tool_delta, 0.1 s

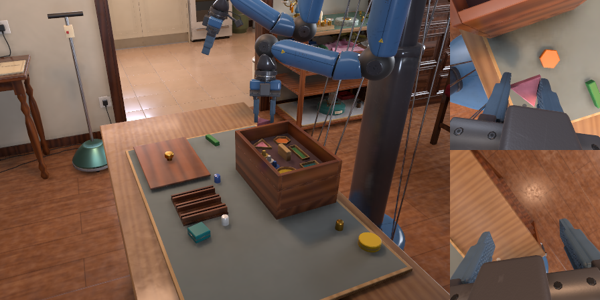R -76 414 1538, -34 94 3, 9 0 100, 94. L 114 541 1146, -4 96 -27, -99 0 12, 39. Base. Camera 1436, -1 50 87, 100 2 0

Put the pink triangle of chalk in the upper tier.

R500500500 L546500472497501513495 B500500500
